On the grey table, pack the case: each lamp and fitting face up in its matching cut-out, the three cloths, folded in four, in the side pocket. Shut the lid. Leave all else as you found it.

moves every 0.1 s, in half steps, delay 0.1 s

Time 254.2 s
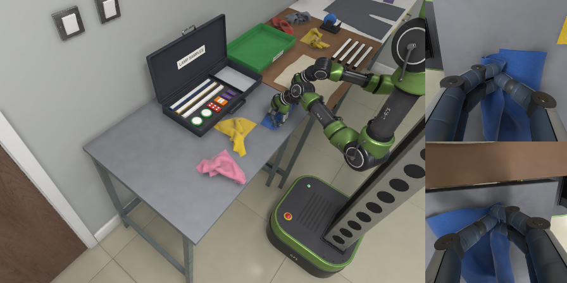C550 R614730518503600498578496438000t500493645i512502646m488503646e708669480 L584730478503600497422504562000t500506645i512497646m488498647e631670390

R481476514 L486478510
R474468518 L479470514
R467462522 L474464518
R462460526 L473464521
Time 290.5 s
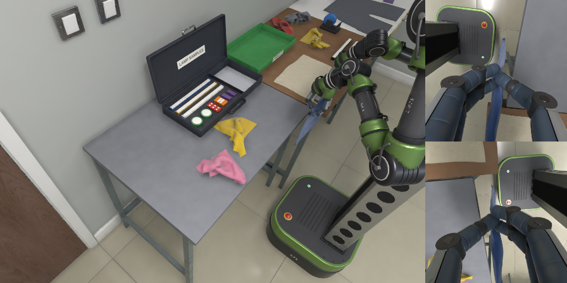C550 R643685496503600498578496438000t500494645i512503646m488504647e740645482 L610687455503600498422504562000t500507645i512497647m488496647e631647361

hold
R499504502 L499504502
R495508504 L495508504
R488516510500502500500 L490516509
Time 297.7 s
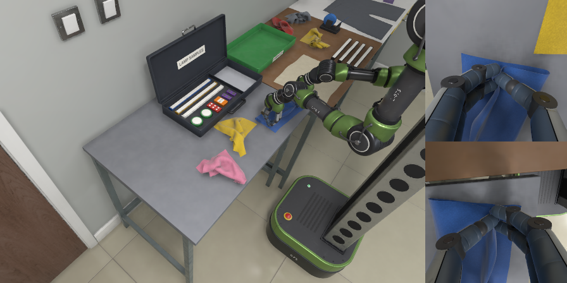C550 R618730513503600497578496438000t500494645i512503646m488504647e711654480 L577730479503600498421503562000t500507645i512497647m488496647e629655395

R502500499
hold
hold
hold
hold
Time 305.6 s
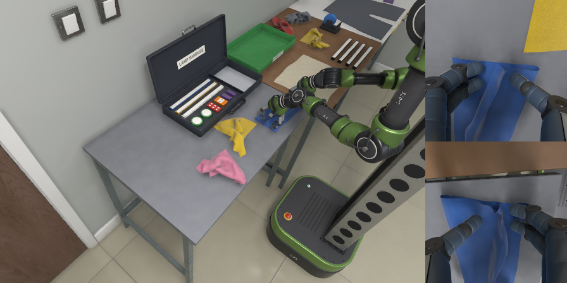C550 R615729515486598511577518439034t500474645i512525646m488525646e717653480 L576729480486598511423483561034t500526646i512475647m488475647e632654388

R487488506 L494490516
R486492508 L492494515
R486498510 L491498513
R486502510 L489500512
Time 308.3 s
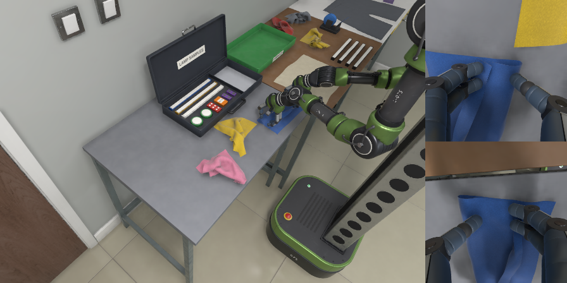C550 R611730517487599511577517439034t500474645i512524647m488525646e712654480 L574730483486598511423483561034t500526646i512475646m488475647e631655391

R508500493 L512500490i500499501m500499500
R507500494 L508500491
hold
R503500497 L503500497
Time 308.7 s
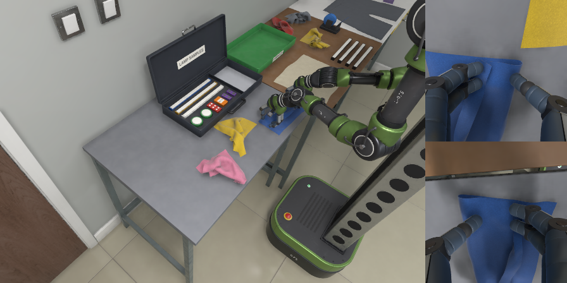C550 R612730516487599511577517439034t500474645i512525646m488525646e713654480 L575730482486598511423483561034t500526646i512476647m488475646e631655390

Ri500503501
Li500498500
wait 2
R503496497496502495500t500504500i500496500m500496500 L501496498497500497500t500495500i500504500m500504500
R503494497493502490500i500495500 L503494497493500492500
R503492497487500485500t500504500i500495500m500496500 L503492497489500484500t500495500i500505500m500504500
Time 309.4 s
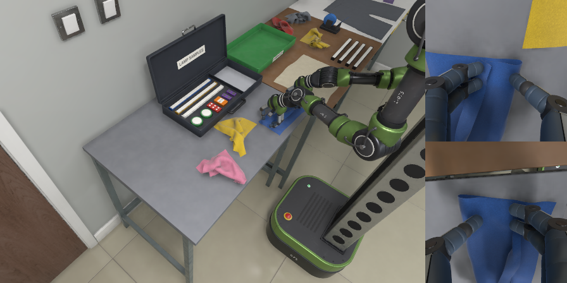C550 R612730516489599509577514438029t500476645i512523647m488523646e713654480 L576730481488599509423485562028t500523646i512478647m488477646e631655390

R505494496484500480500t500504500i500495500m500496500 L505494496486500479500t500495500i500505500m500504500
R505500494481500478500t500504500i500496500m500496500 L505500496483500478500m500504500
R505506494484500480500t500501500i500499500m500499500 L505506496483500478500t500495498i500503499m500503499
R503510495488500487500t500508497i500493498m500493498 L503508497t500487495i500510497m500510497
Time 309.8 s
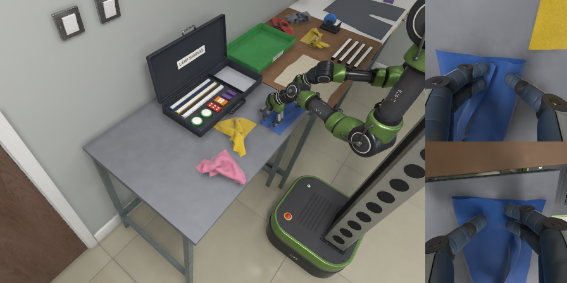C550 R613730515501600499578499437021t500480645i512518646m488519646e707655481 L577730481501600500422501562019t500518645i512482646m488482646e629655395

R503510497493500492500t500502500i500498500m500498500 L503510497493500492500t500482492i500514495m500514495
R503510497t500508497i500493498m500494498 L503510497t500488495i500510497m500510497
R504508499t500498502i500502501m500501501 L502508499t500497499i500504499m500504499
Rt500500501i500499500m500499500 L502506499t500503503i500499502m500498502
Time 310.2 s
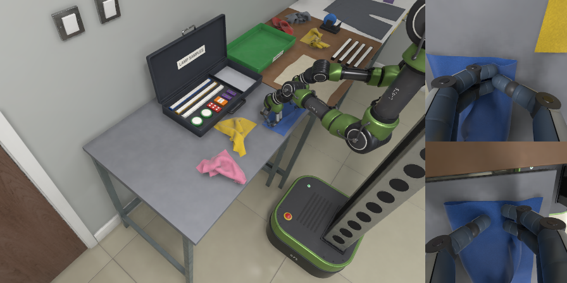C550 R614732515505600496578494437011t500486643i512513645m488514645e705655482 L577732480504600497422505562000t500504639i512493643m488493643e628655397

Rt500502500i500498500m500498500 Lt500505504i500497502m500497502
R502504499t500501500 Lt500505503i500497502m500496502
Ri500499500m500499500 Lt500504503m500497502
Rt500498501 Li500497502
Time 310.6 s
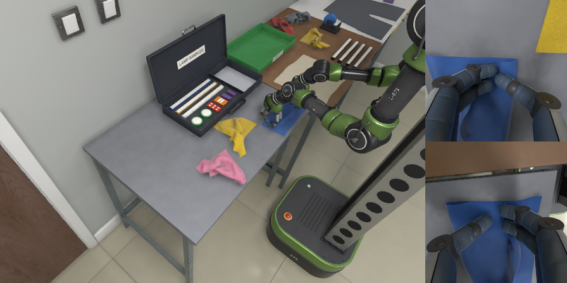C550 R613732515505600496578494437009t500487644i512512645m488513646e705655482 L577732480504600497422505562000t500507643i512491645m488489645e628655397

Ri500501501 Lt500504502i500496502m500498501
Rt500497501m500501501 Lt500504502i500497501
Lm500499501
Li500498501
Li500498501m500499501
Rt500497501i500502501m500502500 L501502498t500505502i500497501m500498501
R503504497t500493501i500507501m500506500 L503502495501500502500t500511502i500491501m500492501
R505504496501500502500t500488502i500513501m500511501 L505502494t500519502i500484501m500485501
R508504493t500486502i500515501m500513501 L507502494t500521502i500482501m500483501
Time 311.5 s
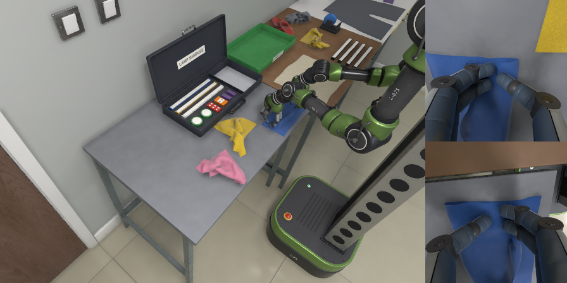C550 R614732515505600496578494437014t500484644i512514646m488517646e705655482 L577732480504600497422505562008t500512644i512486646m488486646e628655397

R508504493502500501500t500486502i500514501 L508504493502500501500t500520501i500484500m500485500
R507504496502500501500t500487501i500511500m500507500 L508504493t500516501i500490500m500492500
R505506496t500489501i500506500m500503500 L508506493502500501500t500513500
R505506496501500502500t500491501i500501500m500501500 L507504494501500502500t500510501i500499501m500499500
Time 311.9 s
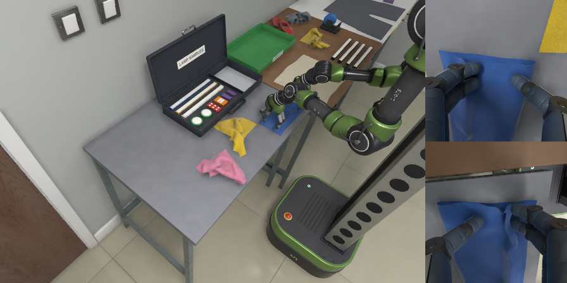C550 R615732514503600498578496437037t500474645i512529647m488527647e707655481 L578732479503600498422503562042t500529645i512470646m488470647e629655395

R505506496t500493501i500498500 Li500499501m500501500
L503504497t500495500i500503500m500504499
Ri500498500 L503504497500500500500t500487498i500507498m500509498
Lt500480496i500512497m500513497
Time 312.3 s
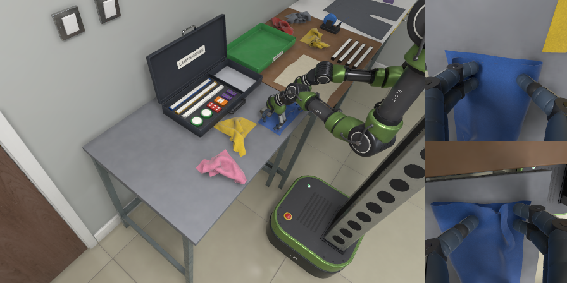C550 R615732513502600498578497437043t500468645i512529647m488528647e708654481 L579732479502600499422502562045t500533645i512471646m488472646e630655394

Rt500497502 L501504498t500485497i500510498
Rt500498502 Lt500494500i500505500m500505500
hold
R504506499499500498500t500499501 Lt500502502i500500501
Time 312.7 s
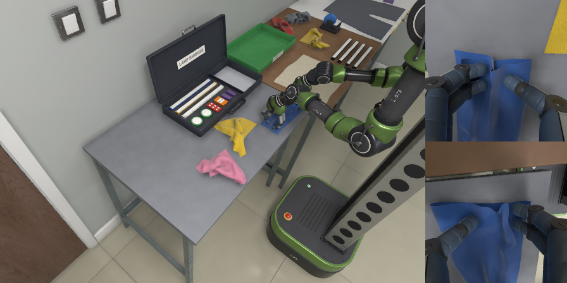C550 R615731513502600498578498437042t500469646i512528647m488528647e708654481 L579732479502600499422502562019t500517642i512481644m488482644e630655394

Lt500502501i500500501m500500501
R504504499t500499501 Lt500503501i500499501m500499501
R504500499t500500501 Lt500510502i500492502m500491502
R504496499 Lt500519502i500483502m500482502
R502492499t500501500 L503502497t500522502i500480501m500478501
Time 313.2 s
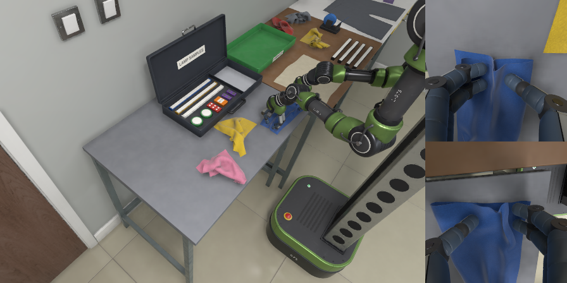C550 R615731513502600498578497438043t500468647i512528647m488528647e709654481 L579732479502600499422502562027t500522644i512478646m488479646e630655394

R502490499 Lt500519501i500481500m500480500
R499486498t500502499 Lt500516500i500485500m500484499
R499486498 L503502497t500512500i500489500m500489499
R499486498 L501502498500500500500t500509500
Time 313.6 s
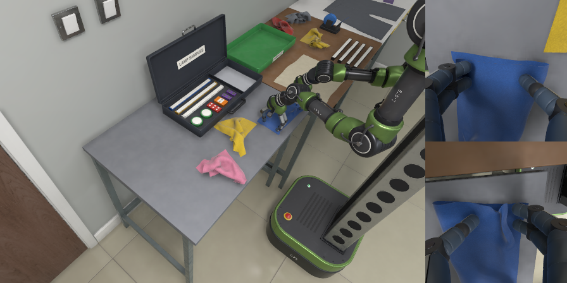C550 R615730513503600498578497437041t500470646i512528647m488528647e709654481 L579732478501600499422502562068t500542645i512457646m488457646e630655393

R500486500 L501502498t500505500m500498500
R502486499 Lt500491500i500507500m500507501
R502488499 L503500497500500500500t500480498i500515499m500515500
Lt500471495i500522498m500521498
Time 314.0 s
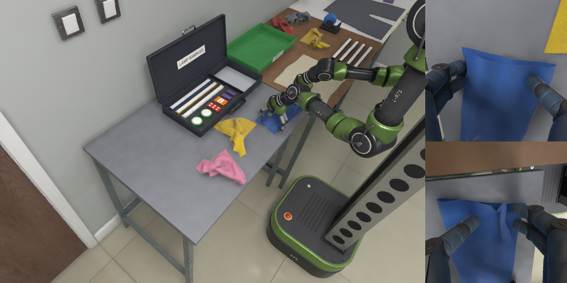C550 R615727513503600498578497437040t500471646i512528647m488528647e709654481 L579732478501600499422501562070t500544645i512456646m488457646e630655393

Lt500477495i500519497m500519497
Lt500488498i500512498m500513498
Lt500497501i500506500m500506500
Lt500501503m500502501
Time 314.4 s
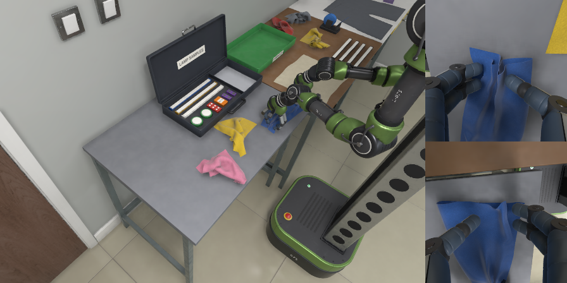C550 R615727513503600498578497437040t500471646i512528647m488528647e709654481 L580732478501600499422502562024t500518641i512477644m488477644e630655393

Lt500503503i500500502m500500502
hold
hold
Lt500501501
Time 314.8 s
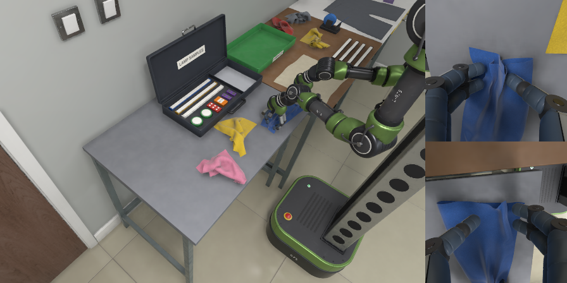C550 R615727513503600498578497437040t500471646i512528647m488528647e709654481 L580732478501600499422502562026t500521644i512477646m488478646e630655393

Rt500502500i500499500m500498500
R500494500t500505500i500495500m500495500 L502498499
R496490501m500495500 L502496499t500502501
R491482505t500504499i500497500m500497499 L502490499t500503501i500500501
R487474506t500502500m500499500 L500486500
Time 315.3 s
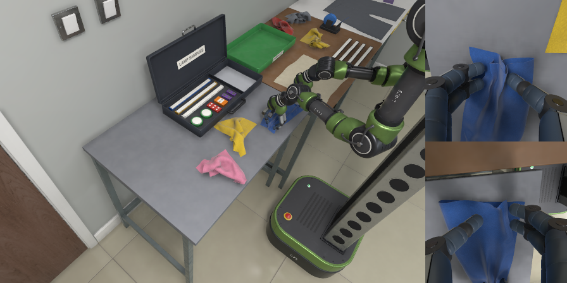C550 R615725514503600498578497437031t500475646i512524646m488524647e709654481 L580731478501600499422502562028t500522645i512477646m488478646e630655393

R484464509501500502500i500499500m500499500 L500480500
R482460509 L501478498
R480458510 L500472500
R480460510 L498468501
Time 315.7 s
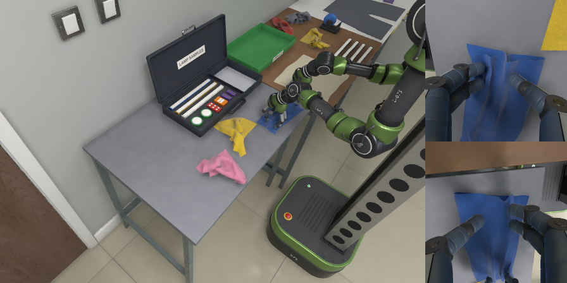C550 R611719516502600498578497437030t500476646i512523646m488523647e707655481 L580728478501600499422502562029t500524646i512477647m488478646e631655392

R484466509 L495460506
R487476506 L492454507
R494486502 L491450511
R498492501 L490452509
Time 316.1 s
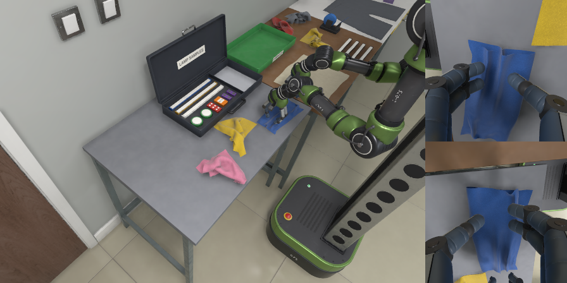C550 R609715517502600498578497437030t500476646i512523646m488523647e704655482 L578722479501600499422502562029t500524646i512477647m488478646e630655392

L492458509
L495468506
L497480503
hold
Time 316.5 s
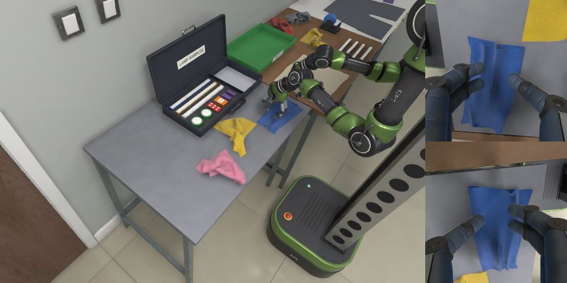C550 R609714517502600498578497437030t500476646i512523646m488523647e704655482 L577715481501600499422502562029t500524646i512477647m488478646e630655394

hold
hold
R499500496502504501500 L498496494500498500500
R498498494502510501500 L493492490500494500500
R495498489502520501500 L484484482501488502500
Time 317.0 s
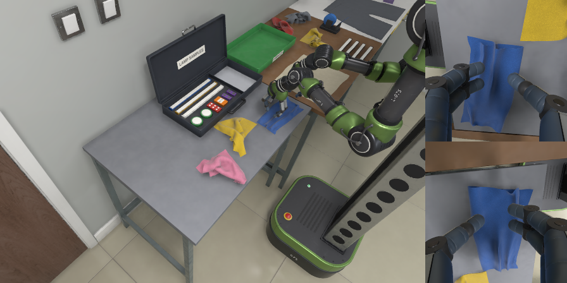C550 R608714517502600499578498437030t500476646i512523646m488523647e704655482 L577714481501600499422502562029t500524646i512477647m488478646e630655394

R492496488502530501500 L476476476501484502500
R489496484502538501500 L470472469501482502500
R489496482501542502500 L467468466501480502500
R489496482501544502500 L467468464501478502500
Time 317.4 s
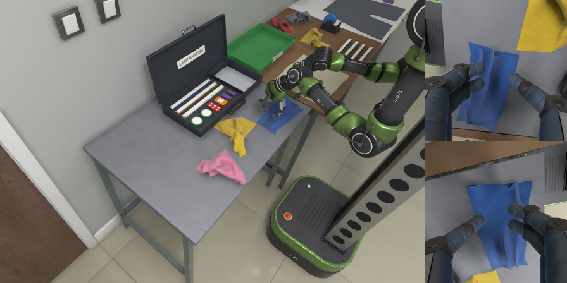C550 R607714515501600500564499423030t500476646i512523646m488523647e702655483 L572710477501600500416501554029t500524646i512477647m488478646e631655393

R489496482502544501500 L465466465501478502500
R488498481502544499500 L465470465500478500500
R488500481502544499500 L465472466500476500500
R486504481500544500500 L463478467500474500500
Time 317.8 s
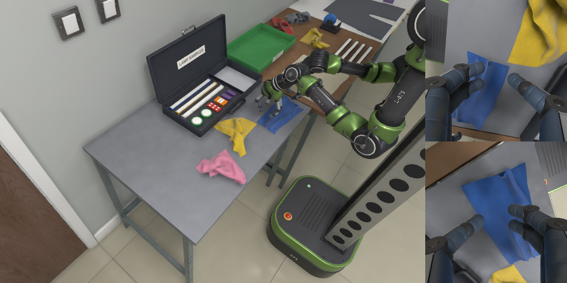C550 R605714512500600500542500409030t500476646i512523646m488523647e697655484 L566705471500600500409500542029t500524646i512477647m488478646e631655393

R486508481500544500500 L461482468501474502500
R487510483498544501500 L459486468501474502500
R486512481498542501500 L459488468498474501500
R486512481500542500500 L459488468498472501500
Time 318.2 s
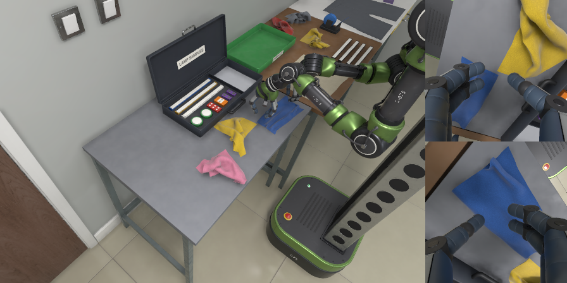C550 R602715509500600500517500401030t500476646i512523646m488523647e690655485 L559702465500600501404500528029t500524646i512477647m488478646e631655394

R486512481500544500500 L459488468498472501500
R484512482498544501500 L461490468500472500500
R487512483498544501500 L461490466500474500500
R487512483498544501500 L459488468500474500500
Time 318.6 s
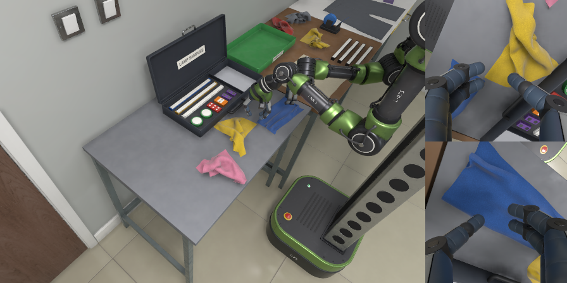C550 R599717506499600500490500400030t500476646i512523646m488523647e683654485 L551700460500600500401500511029t500524646i512477647m488478646e629655397

R486512481498544501500 L459488468498474501500
R486512481498544499500 L459488468498472501500
R486512481499544498500 L459488468499472502500
R487512483500544500500 L461488468501472502500
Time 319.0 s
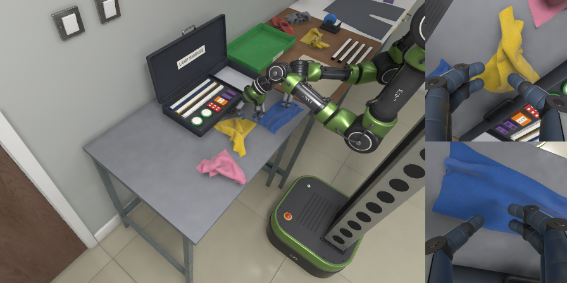C550 R596720503499600499464499407030t500476646i512523646m488523647e676653485 L544698454500600500400500495029t500524646i512477647m488478646e626655400

R487512483500542500500 L461490468500474500500
R487512483498540501500 L462488469500474500500
R489512484498538501500 L465490473500476500500
R492508486498532501500 L473492479498480501500
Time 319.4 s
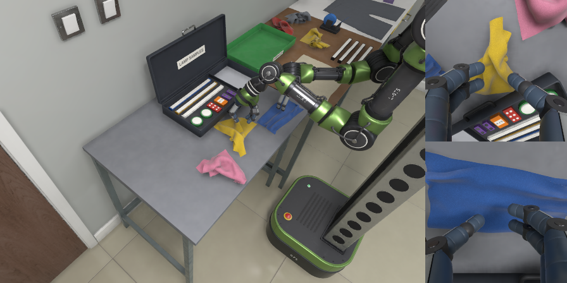C550 R594722500498600499442498418030t500476646i512523646m488523647e669651484 L537697449500600501402500479029t500524646i512477647m488478646e622655402

R495504491498522501500 L481492485498486501500
R498502494500512500500 L491494490
hold
hold
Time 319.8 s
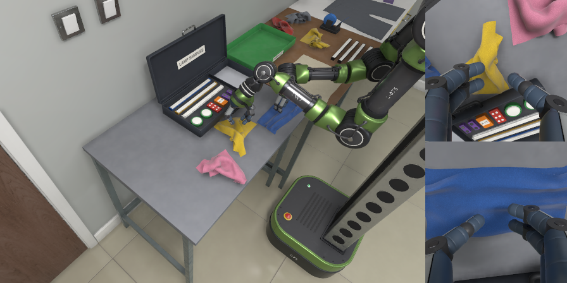C550 R592723498498600499432498426030t500476646i512523646m488523647e666650484 L533696446500600500404500471029t500524646i512477647m488478646e621655403

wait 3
L502500501
hold
hold
L504498501
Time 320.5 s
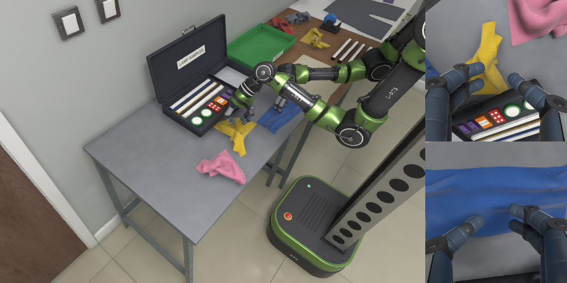C550 R592723498498600499432498427030t500476646i512523646m488523647e666650484 L533696446500600500404500471029t500524646i512477647m488478646e621655403

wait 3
R502504501498500501500t500499500i500501500m500501500 L502498499
R502508501
R504518501
R504526501
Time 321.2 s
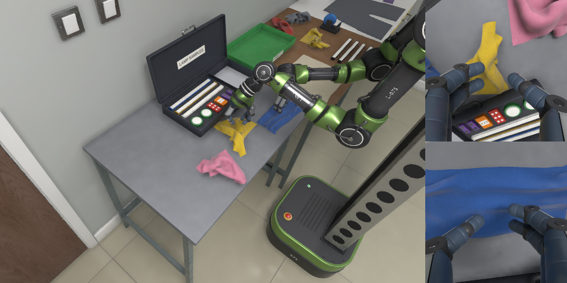C550 R592724498498600498432498427031t500476646i512524646m488524647e666650485 L533696446500600500404500471029t500524646i512477647m488478646e621655403

R506530500
R504530501498502501500
R504524499
R502520499
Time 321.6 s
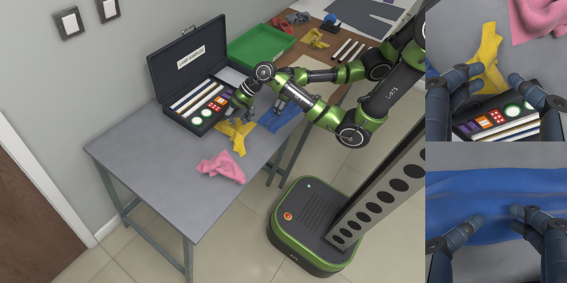C550 R593729498498600498432497427031t500475646i512524646m488524647e665650485 L533696446500600500404500471029t500524646i512477647m488478646e621655403

R502514499500500500500
hold
R504504499t500499500
hold
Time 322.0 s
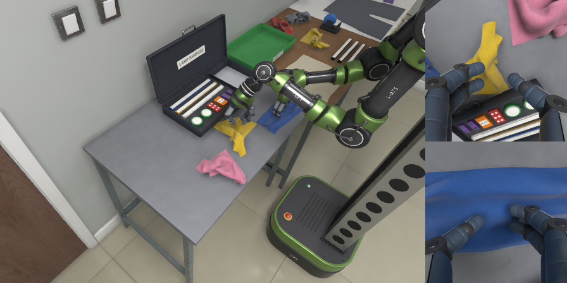C550 R593731498498600498432497427031t500476645i512524646m488524647e664649485 L533696446500600500404500471029t500524646i512477647m488478646e621655403

hold
R502504501498500501500t500504500i500495500m500495500
hold
R504504499497500503500t500504500m500495500
Rt500504500i500495500m500495500
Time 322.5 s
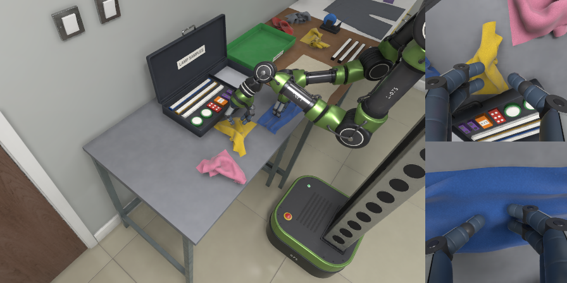C550 R593732498498600498432497427024t500479645i512520646m488520647e664649485 L533696446500600500404500471029t500524646i512477647m488478646e621655403

R504504499497500503500t500504501i500495500m500495500
R502504499497500503500i500495500m500495500
R502502499495500504500t500503501i500495500m500495500
Rt500504500i500495500m500495500
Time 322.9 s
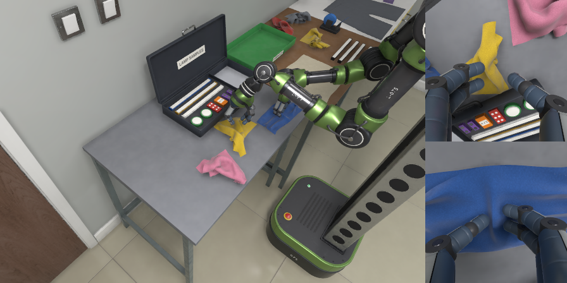C550 R593732498497600496432495427015t500483645i512516647m488516647e665650485 L534696446500600500404500471029t500524646i512477647m488478646e621655403

R504504499497500503500t500504500i500495500m500495500
Rt500504500i500495500m500494500
Rt500504501i500495500m500494500
Ri500495500m500493500
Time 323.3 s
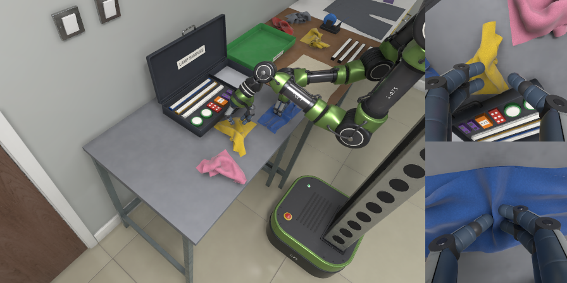C550 R593731498495600495432493427006t500488645i512510647m488511648e666650485 L533696446500600500404500471029t500524646i512477647m488478646e621655403

Rt500499500i500494500m500492499
Ri500494500m500492499
Ri500494500m500493499
Rt500502500i500498499m500497499
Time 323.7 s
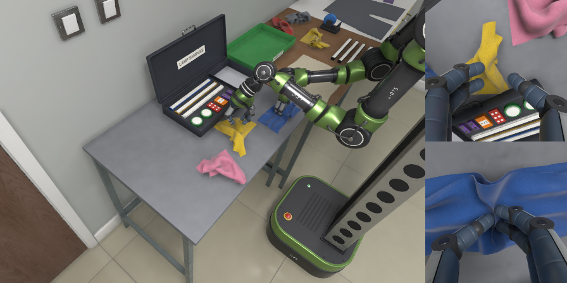C550 R593731498495600495432493427000t500488645i512504647m488504647e666650485 L533696446500600500404500471029t500524646i512477647m488478646e621655403

Rt500508498i500496497m500495497
Rt500513495i500492495m500491495
Rt500513494i500491495
Rm500490495
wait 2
R504498499
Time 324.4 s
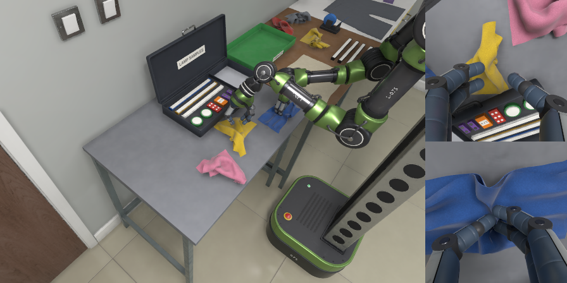C550 R593732498495600495432493427000t500491644i512503646m488503647e666650485 L533696446500600500404500471029t500524646i512477647m488478646e621655403

R502494499
R502484499t500511495
R502474499501498498500
R502466499503498497500
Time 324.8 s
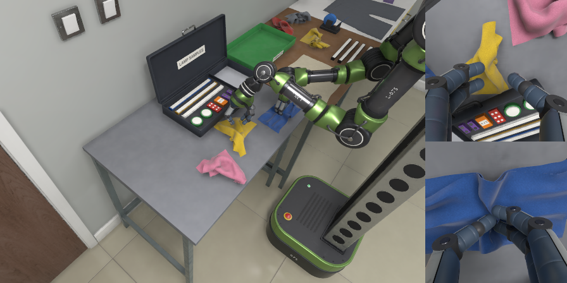C550 R593730498495600495432493427000t500491644i512503646m488503646e667650485 L533696446500600500404500471029t500524646i512477647m488478646e621655403

R502460499503498497500
R502454501503496497500
R503448503503494497500
R503446503503488497500
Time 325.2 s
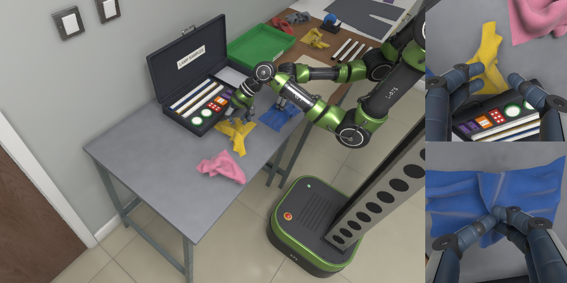C550 R593722499498600497433496426000t500492644i512503646m488503646e668651485 L533696446500600500404500471029t500524646i512477647m488478646e621655403

R503444503503484497500
R506444505504478499500
R504444507504472499500
R504444507504468499500
